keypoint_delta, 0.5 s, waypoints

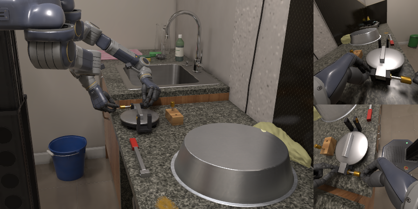R -184 575 1468, 61 60 52, 16 54 -82, 0, tips 15 46 123, 24 50 125, 5 51 124, -10 40 63, -21 40 57. L -41 573 1493, -17 85 -50, -68 26 69, 0, tips 16 -43 122, 25 -51 125, 5 -49 124, -10 -41 60, -21 -40 55. Base. Camera 617, 0 36 93, 100 -1 0

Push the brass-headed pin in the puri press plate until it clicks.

R513500503t501500500i499499500m501501501r499501496l500501497 L495499499t499500500i499504499m500500501r500500500l500500500
